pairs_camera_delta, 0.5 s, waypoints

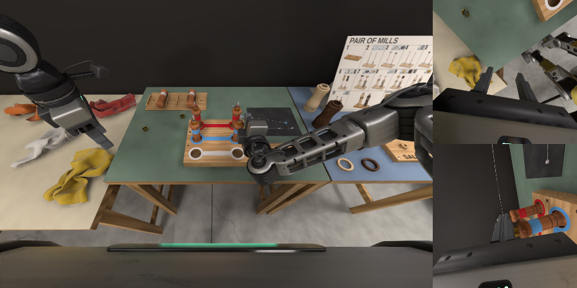R 106 -90 484, -1 -72 70, -2 70 72, 0. L -289 -19 368, 0 57 82, 64 63 -44, 50. Base. Head 0 55. Camera 488, 0 -57 -82

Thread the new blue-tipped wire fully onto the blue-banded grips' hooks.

R: position x=-1 y=+7 z=-6 rotation rx=+0.1 ry=-0.4 rz=-0.2 | L: position x=+0 y=+0 z=+0 rotation rx=+0.2 ry=+0.0 rz=+0.0 | base forward=+0 left=+0 turn_left=+0.0
